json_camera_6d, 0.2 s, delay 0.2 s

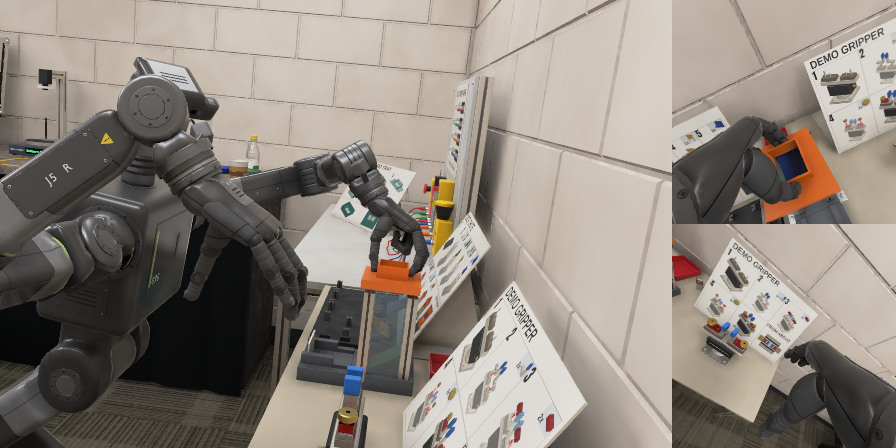R -104 82 683, -10 97 20, 99 12 -8, 96, tips 15 -12 123, 21 106 124, 4 106 125, -13 107 122, -28 104 102. L 113 83 1148, -13 99 -8, -99 -12 9, 53, tips 14 -9 124, 23 -77 125, 7 -77 125, -10 -43 56, -22 -42 51. Base. Camera 524, 10 -97 -20
{"right": {"position": [-0.104, 0.082, 0.683], "rotation": [0.102, -0.194, 0.976, 0.990, 0.117, -0.080], "gripper": 0.096, "thumb": [0.015, -0.012, 0.123], "index": [0.021, 0.106, 0.124], "middle": [0.004, 0.106, 0.125], "ring": [-0.013, 0.107, 0.122], "little": [-0.028, 0.104, 0.102]}, "left": {"position": [0.113, 0.083, 1.148], "rotation": [-0.084, -0.090, -0.992, -0.988, -0.120, 0.094], "gripper": 0.053, "thumb": [0.014, -0.009, 0.124], "index": [0.023, -0.077, 0.125], "middle": [0.007, -0.077, 0.125], "ring": [-0.010, -0.043, 0.056], "little": [-0.022, -0.042, 0.051]}, "base": [0.000, 0.000, 0.000]}

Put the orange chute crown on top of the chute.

{"right": {"position": [-0.104, 0.082, 0.683], "rotation": [0.102, -0.194, 0.976, 0.990, 0.117, -0.080], "gripper": 0.096, "thumb": [0.015, -0.012, 0.123], "index": [0.021, 0.106, 0.124], "middle": [0.004, 0.106, 0.125], "ring": [-0.013, 0.107, 0.122], "little": [-0.028, 0.104, 0.102]}, "left": {"position": [0.115, 0.087, 1.151], "rotation": [-0.099, -0.062, -0.993, -0.988, -0.109, 0.105], "gripper": 0.039, "thumb": [0.015, -0.023, 0.123], "index": [0.023, -0.070, 0.125], "middle": [0.007, -0.070, 0.123], "ring": [-0.010, -0.044, 0.055], "little": [-0.021, -0.041, 0.051]}, "base": [0.000, 0.000, 0.000]}
